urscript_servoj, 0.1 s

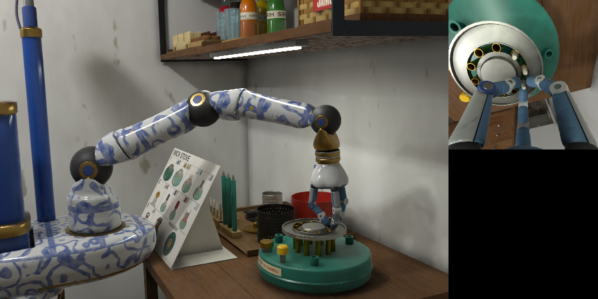R joints 17 60 -42 51 38 77 -3, 588 -346 139, 6 -2 -100, 69 -72 6, 12, tips 0 -13 146, 12 7 146, -12 7 146. Torso joints 532. Base. Camera -107 -1376 500, 37 92 -14, 93 -38 -3
servoj([0.2964, 1.0395, -0.7342, 0.8918, 0.6656, 1.3366, -0.0580])
rq_move(234)
set_thumb([0.000, -0.013, 0.146])
set_index([0.012, 0.007, 0.146])
set_middle([-0.012, 0.007, 0.146])
set_torso([0.532])
set_base([0.000, 0.000, 0.0000])

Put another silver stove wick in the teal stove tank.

servoj([0.2907, 1.0375, -0.7686, 0.8705, 0.6876, 1.3712, -0.0595])
rq_move(219)
set_thumb([0.000, -0.018, 0.147])
set_index([0.016, 0.010, 0.146])
set_middle([-0.016, 0.009, 0.146])
set_base([0.000, 0.000, 0.0001])
